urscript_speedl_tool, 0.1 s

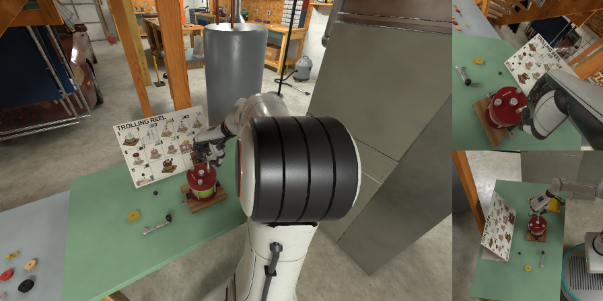R -73 542 584, -3 100 2, -84 -4 54, 7, tips 25 46 155, 25 88 157, 9 62 105, -14 57 94, -31 55 85. Base. Camera 721, 0 63 77, 100 0 0

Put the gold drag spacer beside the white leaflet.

speedl(in_tool([-0.002, 0.000, 0.104, -0.02, -0.01, 0.00]), a=5)
rq_move(241)
set_thumb([0.000, 0.000, 0.000])
set_index([0.000, 0.000, 0.000])
set_middle([0.000, 0.000, 0.000])
set_ring([0.000, 0.000, 0.000])
set_little([0.000, 0.000, 0.000])
set_base([0.000, 0.000, 0.00])
